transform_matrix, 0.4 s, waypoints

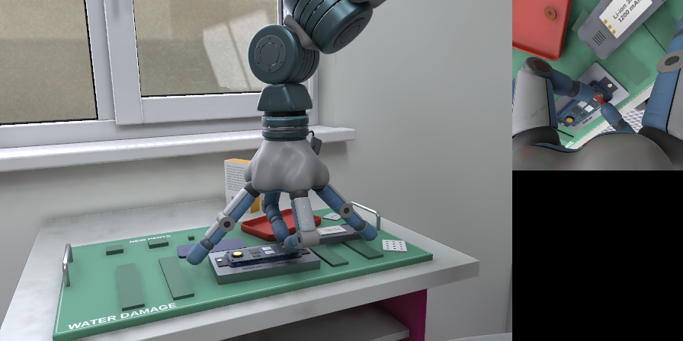R 411 189 20, 0 1 -100, -98 -17 0, 20, tips 0 -19 128, 124 0 138, 0 20 127, -124 0 138. Camera -116 274 246, 98 -9 -20, -10 -99 -3
matrix: 0.175 -0.985 -0.003 0.411 -0.985 -0.175 0.006 0.189 -0.006 0.002 -1.000 0.020; gripper: 0.020; thumb: 0.000 -0.019 0.128; index: 0.124 0.000 0.138; middle: 0.000 0.020 0.127; ring: -0.124 0.000 0.138

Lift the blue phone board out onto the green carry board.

matrix: 0.175 -0.985 -0.003 0.411 -0.985 -0.175 0.006 0.189 -0.006 0.002 -1.000 0.067; thumb: 0.000 -0.020 0.128
